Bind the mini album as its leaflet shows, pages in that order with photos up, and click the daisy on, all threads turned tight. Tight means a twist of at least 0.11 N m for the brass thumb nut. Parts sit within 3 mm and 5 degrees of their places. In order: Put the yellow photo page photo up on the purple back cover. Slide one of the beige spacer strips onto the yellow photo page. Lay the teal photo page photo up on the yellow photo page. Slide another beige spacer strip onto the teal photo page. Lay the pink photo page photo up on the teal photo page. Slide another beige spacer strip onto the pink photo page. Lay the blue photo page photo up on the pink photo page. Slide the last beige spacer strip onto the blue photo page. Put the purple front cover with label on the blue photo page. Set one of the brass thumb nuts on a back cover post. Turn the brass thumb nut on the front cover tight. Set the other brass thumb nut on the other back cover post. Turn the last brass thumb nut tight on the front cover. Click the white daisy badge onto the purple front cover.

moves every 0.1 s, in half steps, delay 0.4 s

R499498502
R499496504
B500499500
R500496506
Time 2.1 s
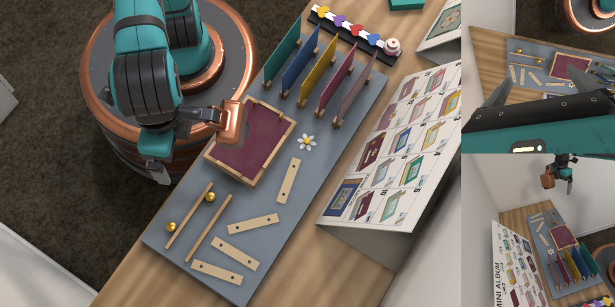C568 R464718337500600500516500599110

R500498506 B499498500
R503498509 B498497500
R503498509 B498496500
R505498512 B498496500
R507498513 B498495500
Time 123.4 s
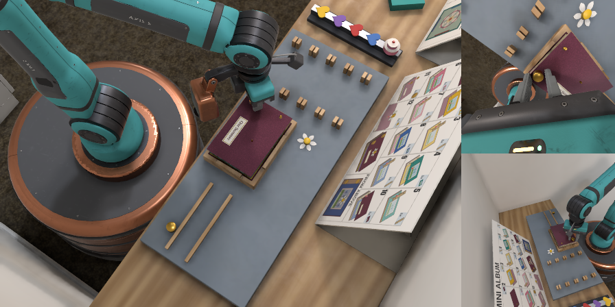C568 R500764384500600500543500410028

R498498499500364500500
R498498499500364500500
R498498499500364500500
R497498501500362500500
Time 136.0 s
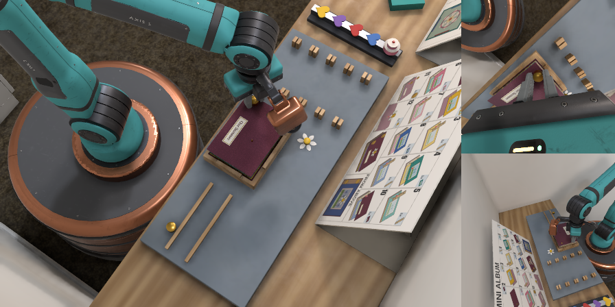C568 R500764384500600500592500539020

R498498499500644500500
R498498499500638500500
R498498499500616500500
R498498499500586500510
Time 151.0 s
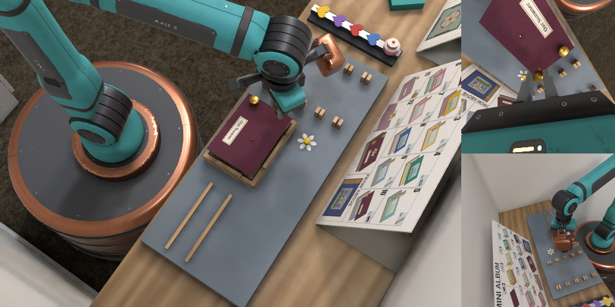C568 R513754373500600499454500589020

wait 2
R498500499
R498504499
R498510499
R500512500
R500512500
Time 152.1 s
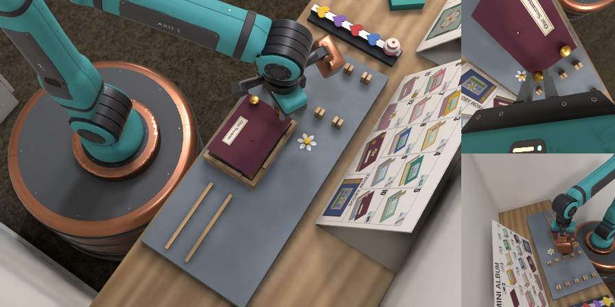C568 R514758374500600500452500588020

R498510499
R498510499
R498510499
R497512501
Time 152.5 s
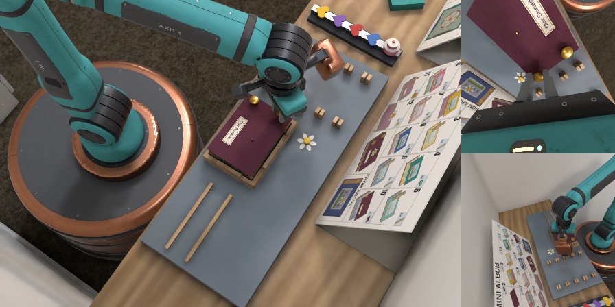C568 R514761374500600500452500588020

hold
R497504501
hold
hold
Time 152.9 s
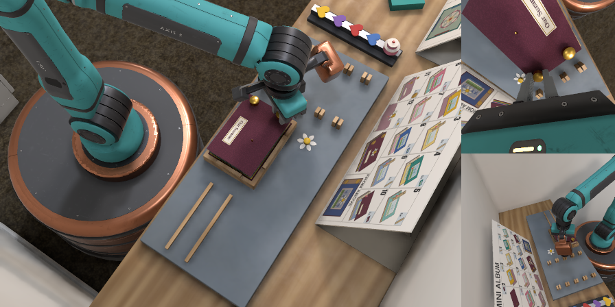C568 R514763374500600500452500588020

R498500499500500500510
R498500499500500500508
hold
hold
hold
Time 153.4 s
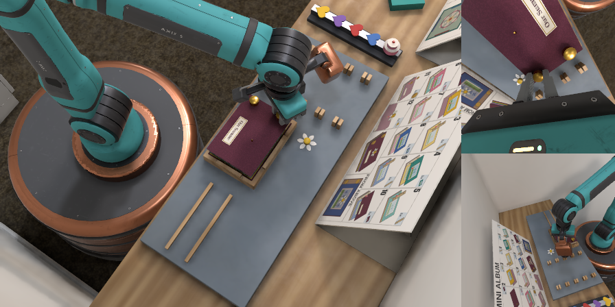C568 R514764374500600500452500588020

R499496502
R501496503
hold
R499498502500482500500
R498498499500444500500
R498498499500408500500
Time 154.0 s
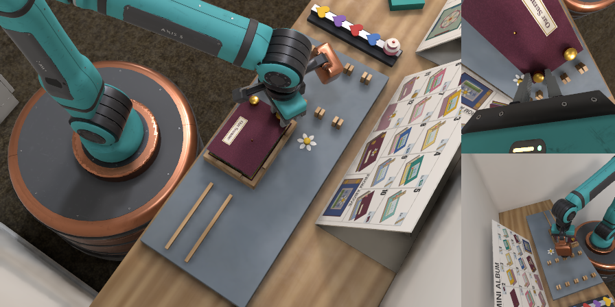C568 R514764374500600500452500588028

R498498499500386500500
R497498501500380500500
R497498501500380500500
R499498502500380500500
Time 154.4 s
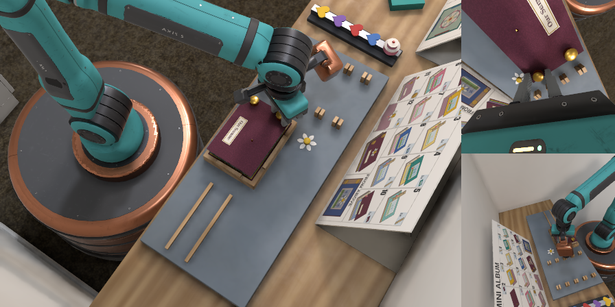C568 R515764374500600500443500582028

R500498500500378500500
R500498500500378500500
R498498499500378500500
R497498501500378500500
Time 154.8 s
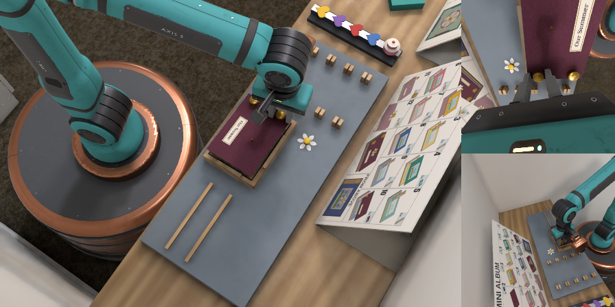C568 R514764374500600500404500529028

R497498501498378499500
R497498501498396499500
R498498499498434499500
hold
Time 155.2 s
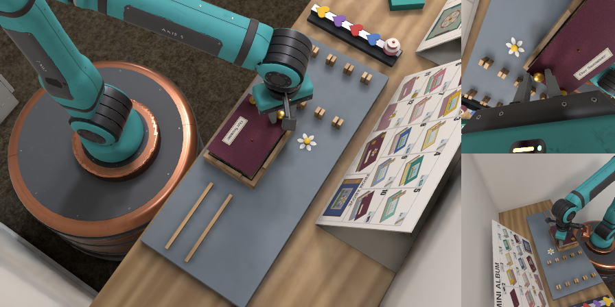C568 R515764374500600500405501468028

R500498500499492502500
hold
hold
R497498501500500500472
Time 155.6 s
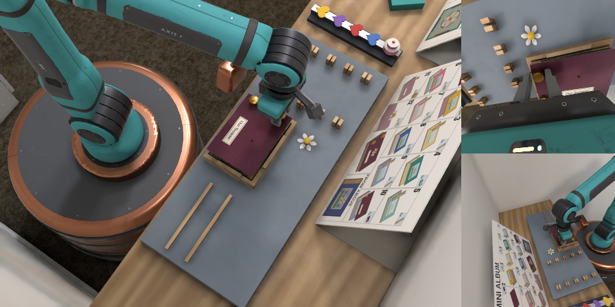C568 R515764374501600500445501416028

hold
hold
hold
R498498499500506500500
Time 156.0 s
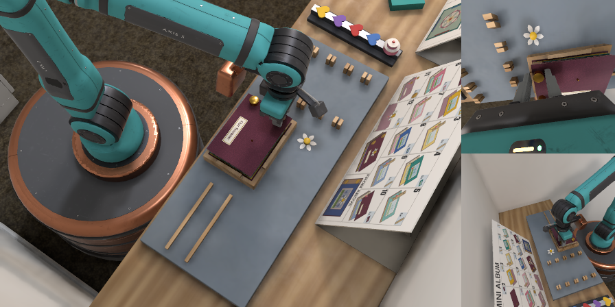C568 R515764374500600500452500412028

R498498499500542500500
R498498499500588500500
R497498501500624500500
R497498501500638500500
R497498501500642500500
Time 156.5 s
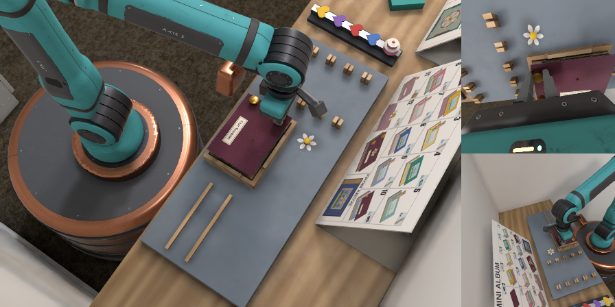C568 R515764374500600500451500413020

R497498501500642500500
R498498499501642498500
R500498500501642498500
R500498500500642500500
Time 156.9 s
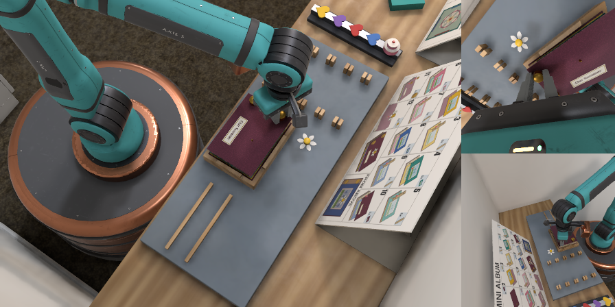C568 R515764374500600500411500455020

R499498502500644500500
R499498502501644498500
R500498500499644497500
R500498500499642497500
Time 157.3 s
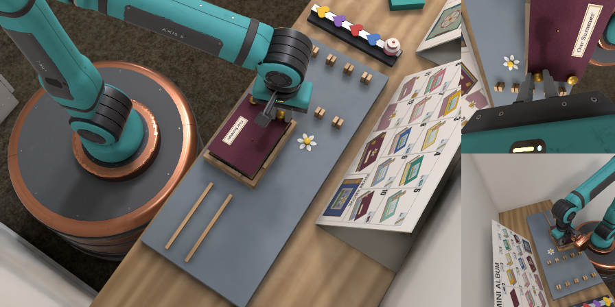C568 R515764374500600500406500535020

R500498500500642500500
R500498500500642500500
R500498500498644499500
R500498500499644497500
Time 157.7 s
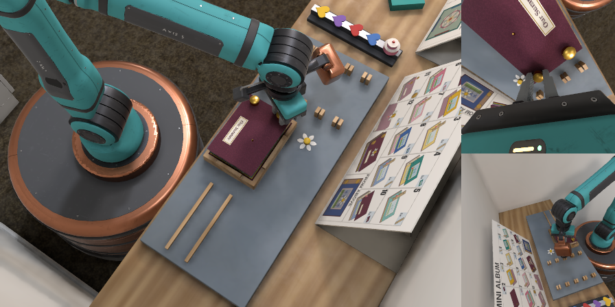C568 R514764374499600500454499589020

R501498498499644497500
R501498498498642499500
R499498497500642500500
R499498497500642500500
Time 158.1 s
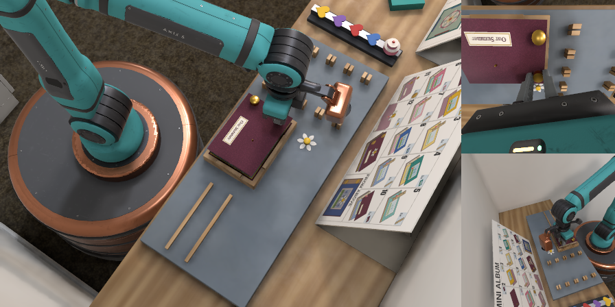C568 R514764374499600501545500590020

R499498497500644500500
R499498497500644500500
R498498499500644500500
R498496499500642500500
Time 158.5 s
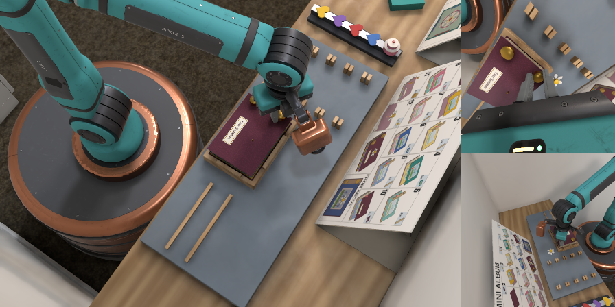C568 R515764375500600500596500527020

R498496499499640502500
R498496499499618502500
R498498499499590502510
R498498499500552500508
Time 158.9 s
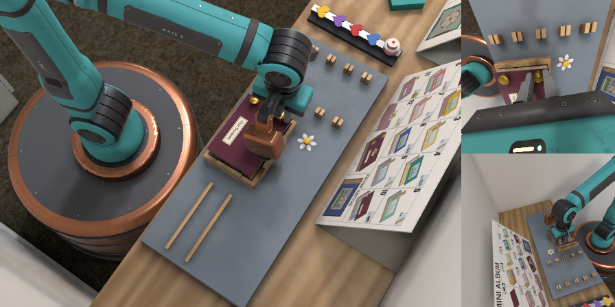C568 R515764374500600500584500446020

R498498499500526500500
hold
R498498499500496500500
R497498501500458500500
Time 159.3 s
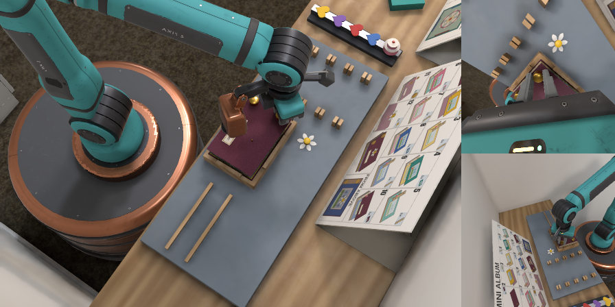C568 R515764374500600500534500406020

R497496501500416500500
R497498501500382500500
R498498499500368500500
R498498499500364500500
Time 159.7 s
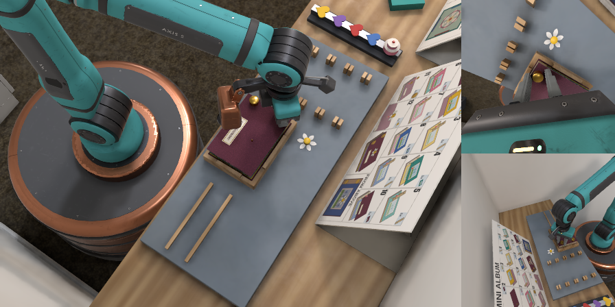C568 R515764374500600500517500402028

R497498501500364500500
R499498502500364500500
R499498502499362497500
R498498499499362497500
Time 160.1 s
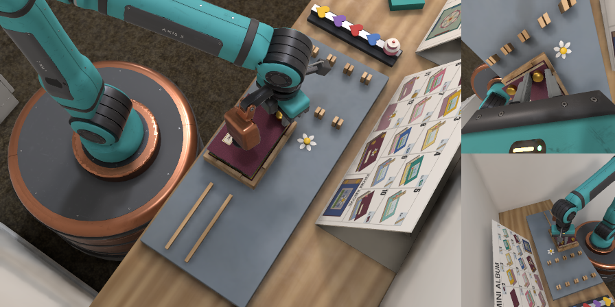C568 R515764374500600500568500427028

R497498501501362498500
R497498501500364500500
R498498499500364500500
R498498499500364500500
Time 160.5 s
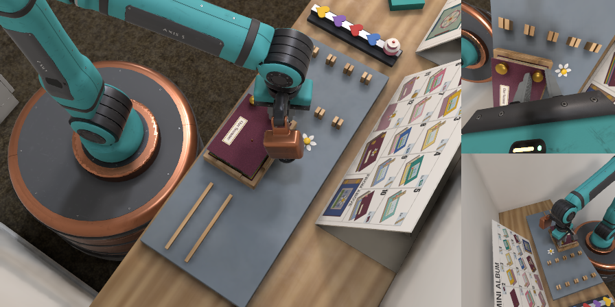C568 R515764374499600500600501498028

R498496499501364498500
R497498501501364498500
R497498501501364498500
R497498501500364500500
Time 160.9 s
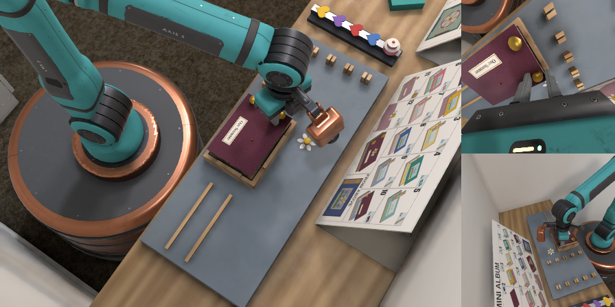C568 R515764374500600500571500570028

R500498500500362500500
R500498500500362500500
R498498499500362500500
R498498499500364500500
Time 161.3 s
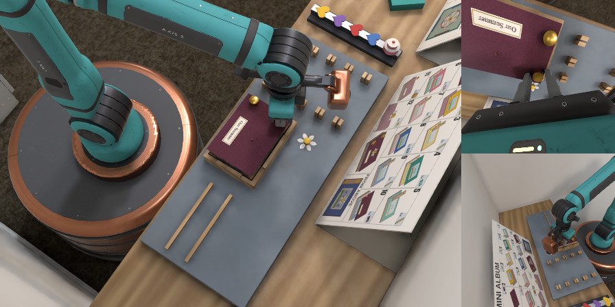C568 R515764374500600500510500600028

R498498499500364500500
R498498499500364500500
R497498501500364500500
R497496501500364500500
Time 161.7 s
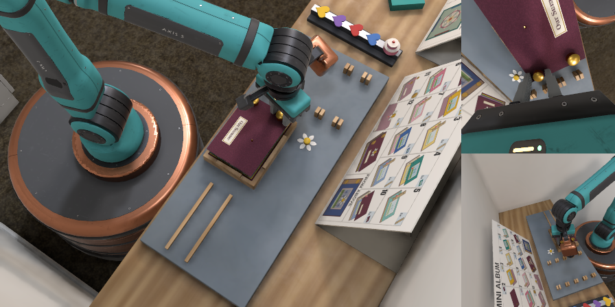C568 R515764374500600500428500569028

R499498502500364500500
R500498500500362500500
R500498500500368500500
R498498499498402499500
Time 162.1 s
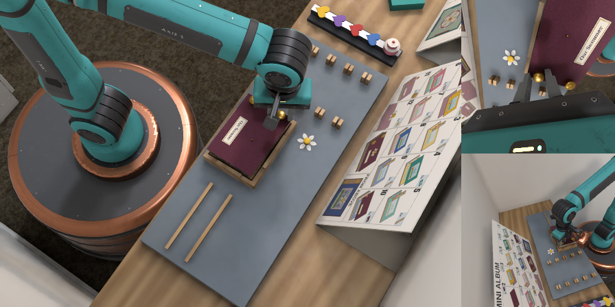C568 R515764374500600500400500497028

hold
R497498501
hold
hold
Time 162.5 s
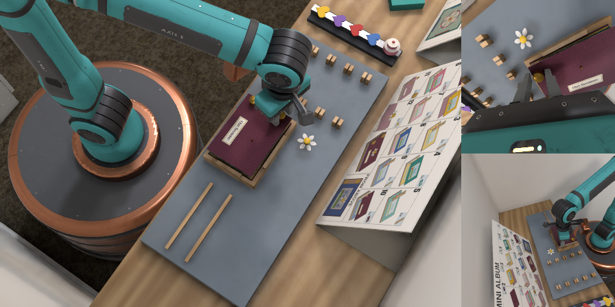C568 R515764374500600501432501426028

R497498501500500500500
hold
hold
R498498499500500500472
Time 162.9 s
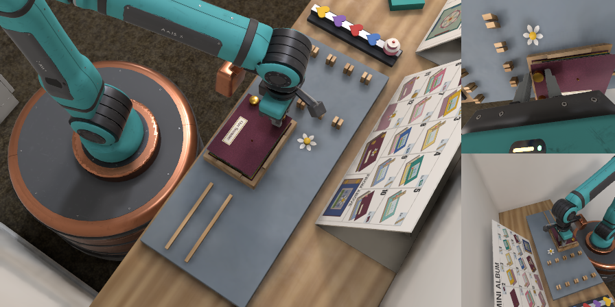C568 R515764374500600500451500413028

hold
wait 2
R500498500500522500500
R500498500500564500500
R500498500500606500500
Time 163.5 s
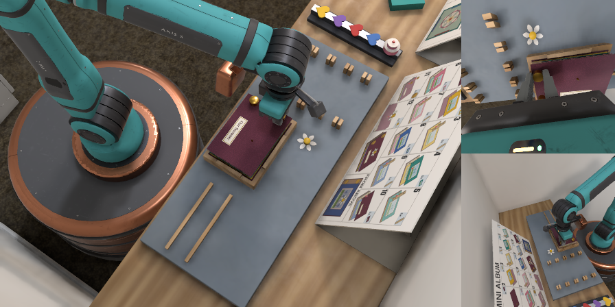C568 R515764374500600500451500413020

R497498501500632500500
R497498501500642500500
R497498501502642501500
R497498501502642501500
R498496499500642500500
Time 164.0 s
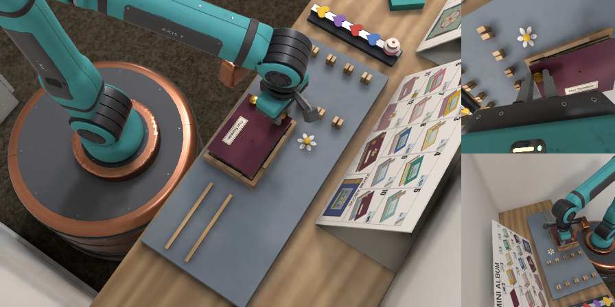C568 R515764374500600500435500424020

R498496499500644500500
R498496499500644500500
R499496502500644500500
R499498502500642500500
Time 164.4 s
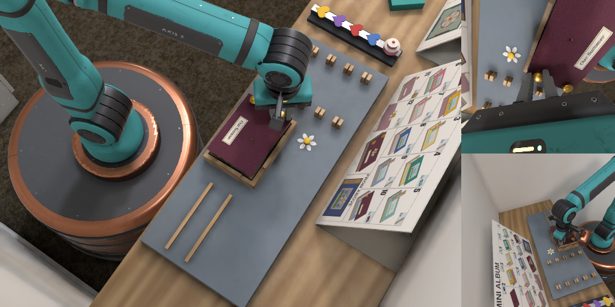C568 R515764374500600500400500505020

R499498502501642498500
R498498499499642497500
R498496499499644497500
R498496499500644500500
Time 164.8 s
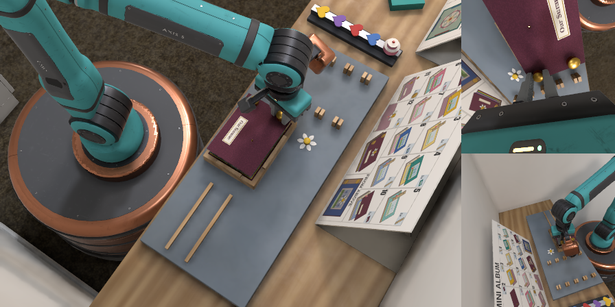C568 R515764374499600500437499578020

R498496499500644500500
R500498500500642500500
R500498500500642500500
R500498500500642500500
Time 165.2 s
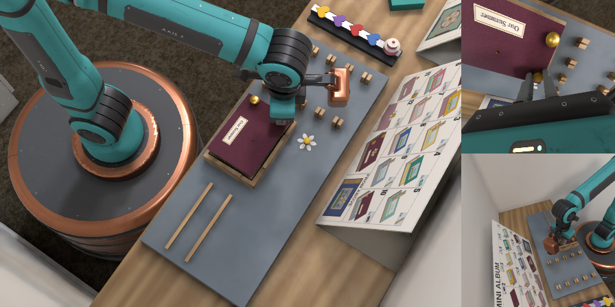C568 R515764374500600500515500599020

R500498500500644500500
R498498499500644500500
R498498499500644500500
R498498499500642500500
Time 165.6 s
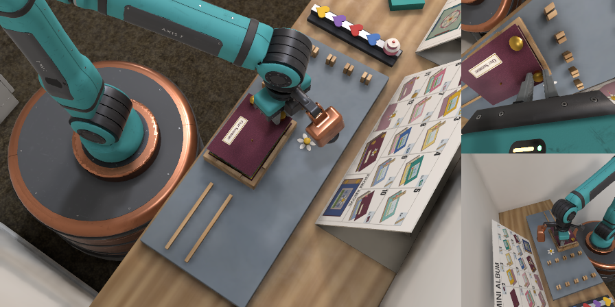C568 R515764374500600500583500555020

R498496499500642500500
R498496499500642500500
R498496499500630500500
R498496499500606500500
